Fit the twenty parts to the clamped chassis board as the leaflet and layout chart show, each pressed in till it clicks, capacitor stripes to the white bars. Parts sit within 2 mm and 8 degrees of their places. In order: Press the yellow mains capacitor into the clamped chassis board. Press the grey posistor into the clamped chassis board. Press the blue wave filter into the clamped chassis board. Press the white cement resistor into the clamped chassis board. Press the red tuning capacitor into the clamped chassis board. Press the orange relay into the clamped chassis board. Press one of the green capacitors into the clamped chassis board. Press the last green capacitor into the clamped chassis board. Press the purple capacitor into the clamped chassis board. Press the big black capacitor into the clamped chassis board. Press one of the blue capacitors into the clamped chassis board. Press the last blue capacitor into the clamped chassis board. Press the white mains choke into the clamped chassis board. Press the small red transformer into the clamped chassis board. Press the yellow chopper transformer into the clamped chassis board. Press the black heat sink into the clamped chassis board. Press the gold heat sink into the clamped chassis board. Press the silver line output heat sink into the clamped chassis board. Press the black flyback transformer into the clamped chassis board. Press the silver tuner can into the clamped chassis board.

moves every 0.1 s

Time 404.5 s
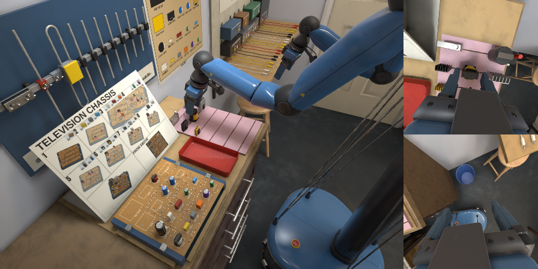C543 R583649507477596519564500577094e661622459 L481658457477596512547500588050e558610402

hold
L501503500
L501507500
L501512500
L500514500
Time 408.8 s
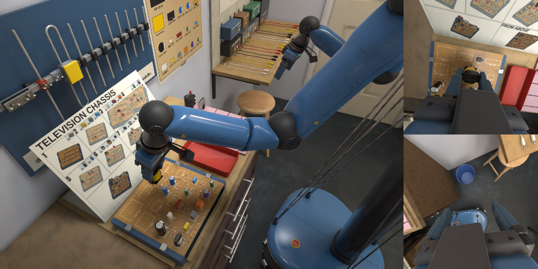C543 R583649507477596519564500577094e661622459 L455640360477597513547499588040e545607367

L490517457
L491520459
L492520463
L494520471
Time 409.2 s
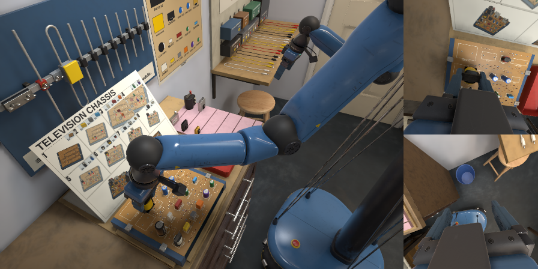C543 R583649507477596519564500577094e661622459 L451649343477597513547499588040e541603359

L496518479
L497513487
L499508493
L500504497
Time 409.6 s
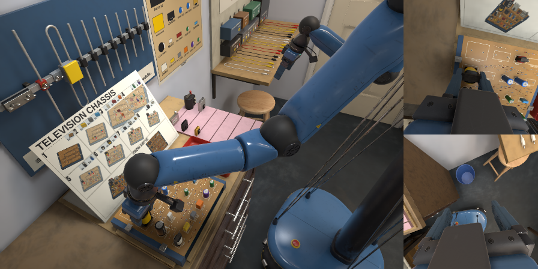C543 R583649507477596519564500577094e661622459 L450655337477597513547500588040e539601356

hold
hold
hold
L500498500501501503500
L500496500503501505500
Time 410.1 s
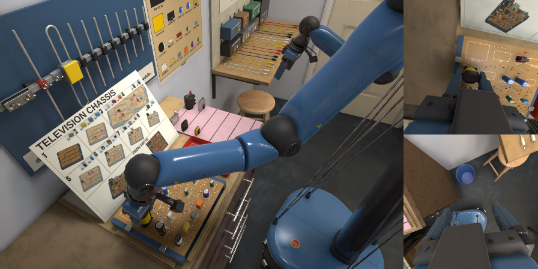C543 R583649507477596519564500577094e661622459 L450655337475596513548500588040e540601356

L501496500502500504500
hold
L500498500
hold
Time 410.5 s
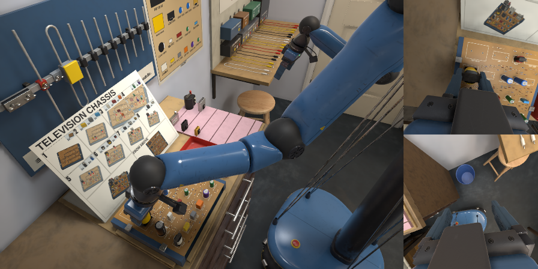C543 R584649507477596519564500577094e661622459 L450654337472595515548500588040e541602355

L500499500
hold
hold
L501500500
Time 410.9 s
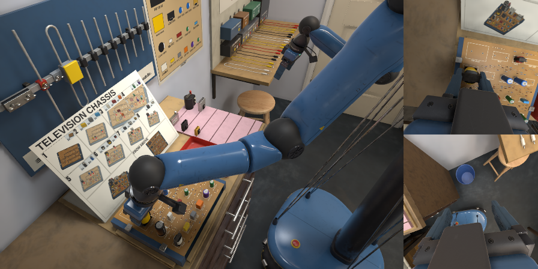C543 R583649507477596519564500577094e661622459 L450654337472595515548500588040e541602355

L501501500
L501503500
L500504500
L500506500
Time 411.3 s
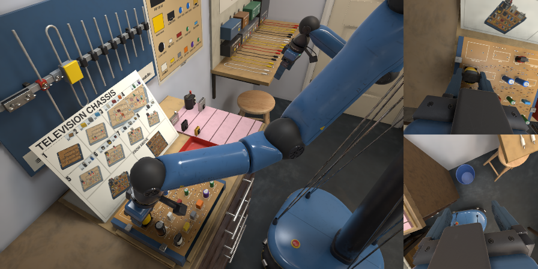C543 R583649507477596519564500577094e661622459 L450655337472595515548500588040e542602355

L500507500
L501509500
L501513500
L501514500
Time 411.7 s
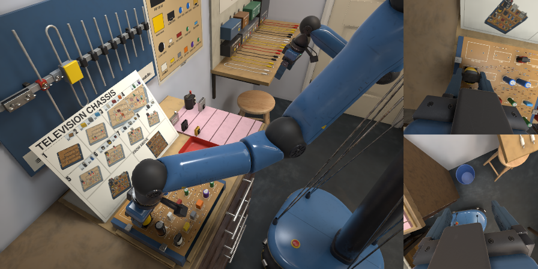C543 R584649508477595519564500577094e661622459 L450656337471595515548500588040e541602355

L501512500
L501505500
L501498500
L501497500
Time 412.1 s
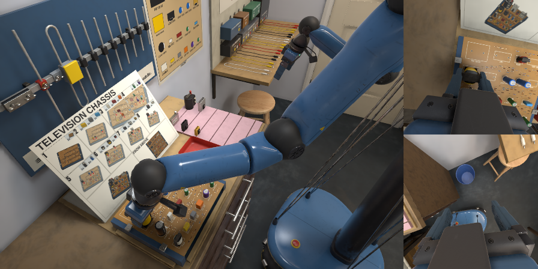C543 R583649507477596519564500577094e661623459 L450656337471595515548500588040e542603355

hold
hold
hold
L501497500500500499510
L501497500500500499507
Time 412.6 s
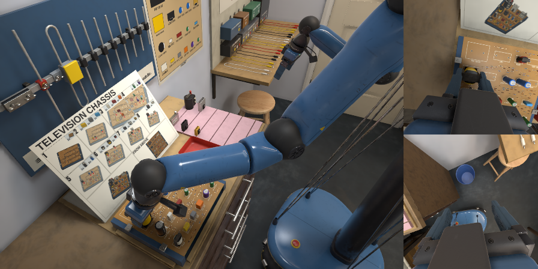C543 R583649507477596519564500577094e661623459 L450656337472595515548500588040e542603355

hold
hold
L501499500
L500496500
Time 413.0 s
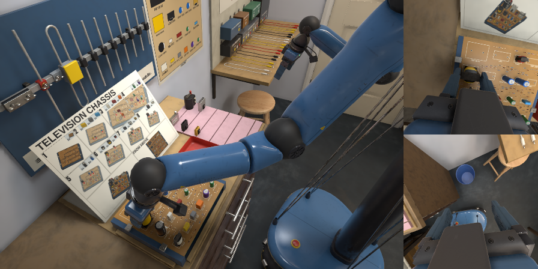C543 R584649507477596519564500577094e661622459 L450655337472595515548500588047e542602355

L500491500
L500486500
L501483501500500499500
L502484506
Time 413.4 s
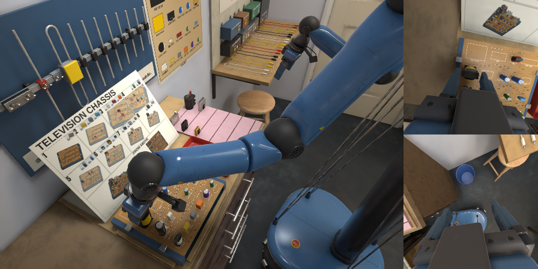C543 R583649507477596519564500577094e661622459 L450650337473595515547500588047e541602355

L503489514499500499500
L505495524
L506498534
L508500543500500499500
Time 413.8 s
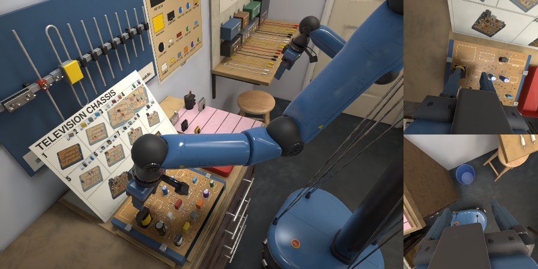C543 R583649507477596519564500577094e661623459 L452647347473595514547500588047e544605360

L509500548
L509500550500500499500
L509500551
L510500550
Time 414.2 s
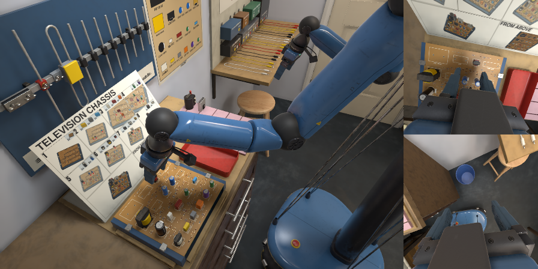C543 R583649507477596519564500577094e661622459 L456647366474596514547500588047e549610369

L510500550500500499500
L509500550
L509500551
L509500551500501499500
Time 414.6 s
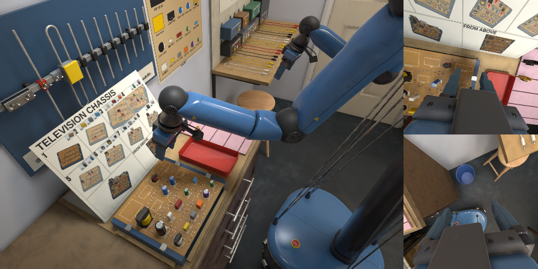C543 R583649507477596519564500577094e661622459 L462647391475596513547500588047e553612378

L510500550
L510500550500500499500
L509500550
L509504550
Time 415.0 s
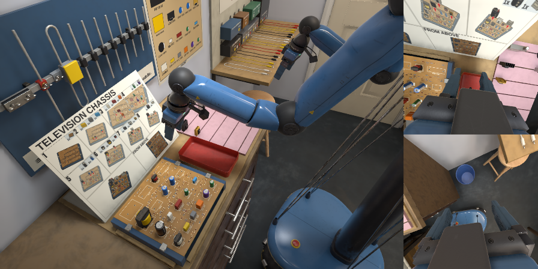C543 R583649507477596519564500577094e661622459 L466647413477596512547500588047e554612386

L509508550500500499500
L509513546
L508516542
L506517533
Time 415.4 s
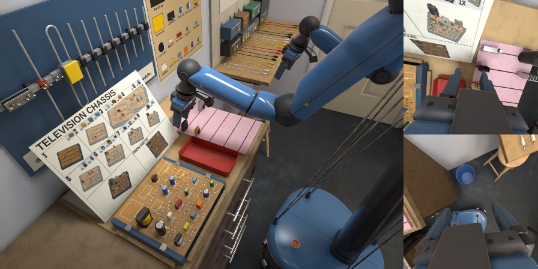C543 R583649507477596519564500577094e661622459 L471653433478597512547500588047e555611393

L505516525
L503513516
L502508509
L501503503
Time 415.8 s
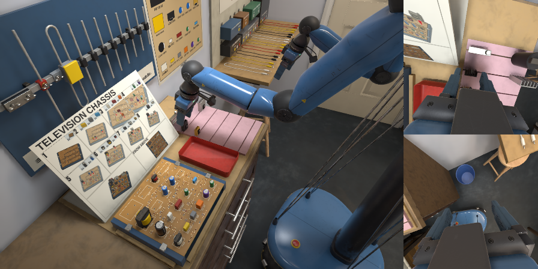C543 R583649507477596519564500577094e661622459 L473658441477597512547500588047e556611396

hold
hold
L500503499500500500495
L500507499
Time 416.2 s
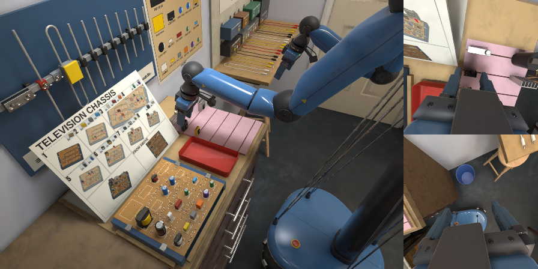C543 R584649507477596519564500577094e661622459 L473659441477597512547500588047e556611396

L500511499
L500513500
L500512500
L501508500
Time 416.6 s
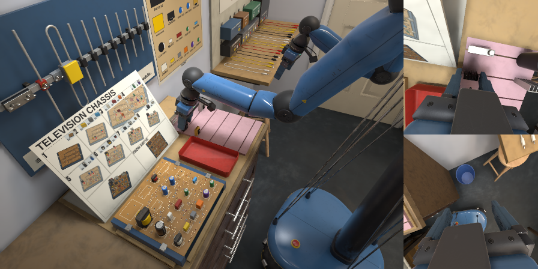C543 R583649507477596519564500577094e661622459 L472665441477597512547500588042e556611396

L501504500
hold
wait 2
L500500499500500500460
L500500499500500500460
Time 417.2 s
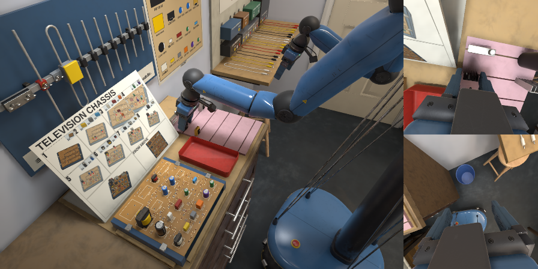C543 R583649507477596519564500577094e661622459 L473665441477597512547500588042e556611396

L500499500500500500460
L500499500500500500465
hold
hold
L500497500
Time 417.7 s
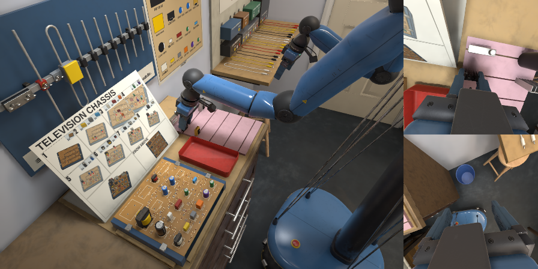C543 R583649507477596519564500577094e661622459 L473665441477597512547500588031e556611396

L500492500
L500485497
L499479491
L498475481
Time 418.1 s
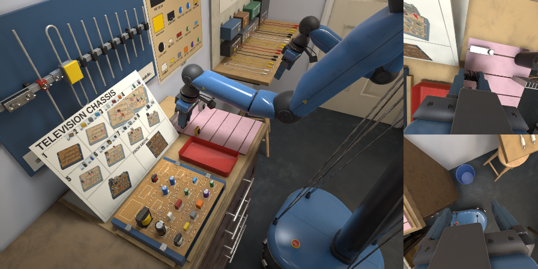C543 R583649508477596519564500577094e661622459 L472659439477597512547500588031e556611395

L496474471
L494474462
L493476455
L493480452500500500500
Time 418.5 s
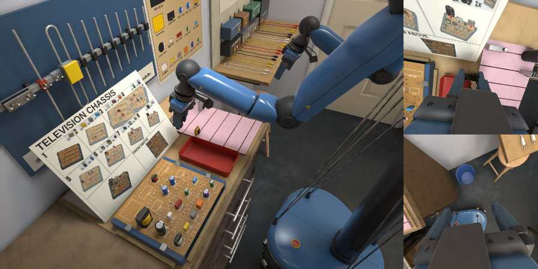C543 R583649507477596519564500577094e661622459 L469648424477597512547500588031e555612389

L493486451
L493491450
L493496450
L493499451
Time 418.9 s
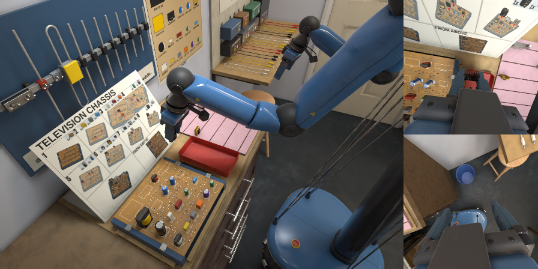C543 R583649507477596519564500577094e661622459 L466644402477597513548499588031e554612382

L493500451
L492500450
L492500450
L493499451
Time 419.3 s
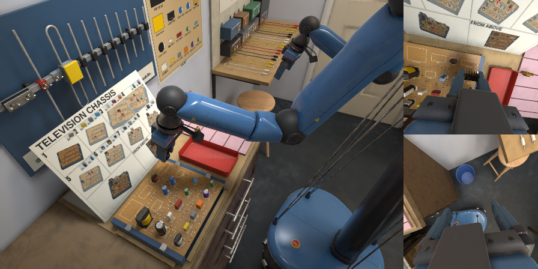C543 R583649507477596519564500577094e661622459 L462644380477597513547499588031e551611374

L493499451
L493499452
L493499456
L495503464
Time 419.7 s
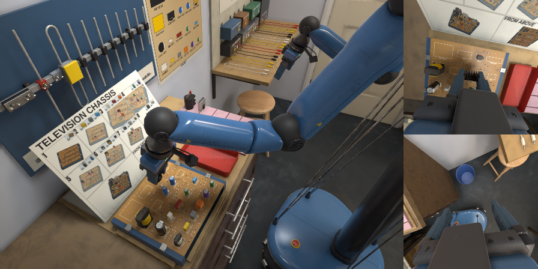C543 R583649507477596519564500577094e661622459 L458644360477597513547499588031e547608366

L496508471
L498515480
L499521488
L499522494
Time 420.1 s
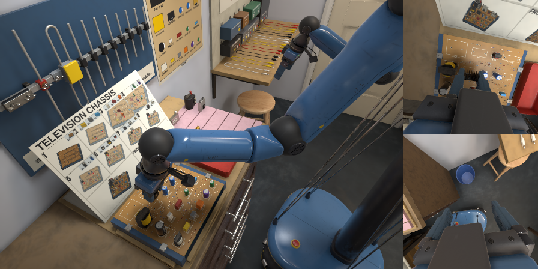C543 R583649507477596519564500577094e661622459 L456649351477597513547499588031e546607362

L500516499
L500509500
hold
hold
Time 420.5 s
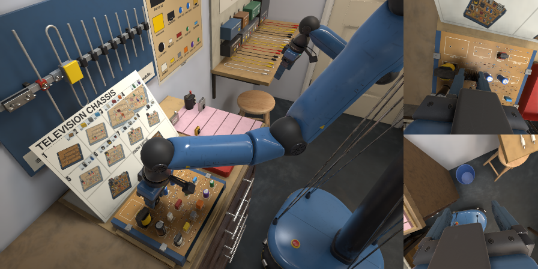C543 R583649507477596519564500577094e661622459 L456655350477597512547500588031e546607362

hold
hold
L501501500
L501503500
L501504500
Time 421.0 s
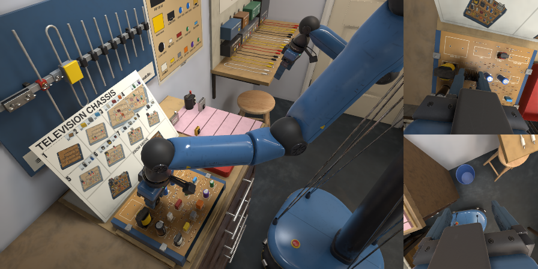C543 R583649507477596519564500577094e661622459 L456656350477597512547500588031e547607362

L501504500
L500505500
L500507500
L500509500
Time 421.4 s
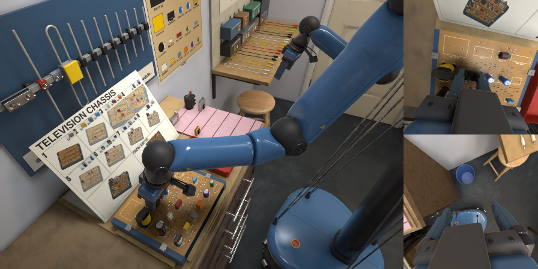C543 R584649507477596519564500577094e661622459 L456658350477597512547500588031e547607362

L501514500
L501515500
L500513500
L500506500
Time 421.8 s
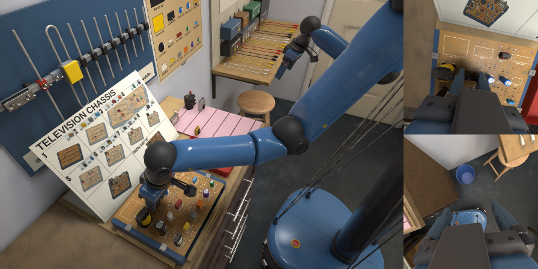C543 R584649508477595519564500577094e661622459 L456658350476596512547501588031e547607362

L501499500
L501498501
hold
hold
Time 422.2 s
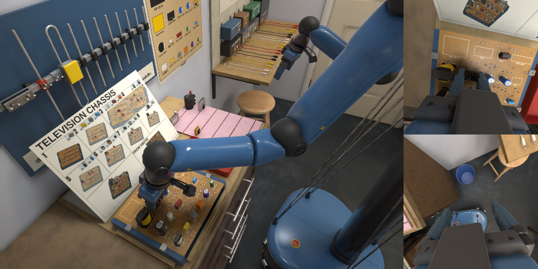C543 R583649507477596519564500577094e661623459 L456658350477596512547500588031e547608362

hold
L501498500500500500510
L501498500500500500507
hold
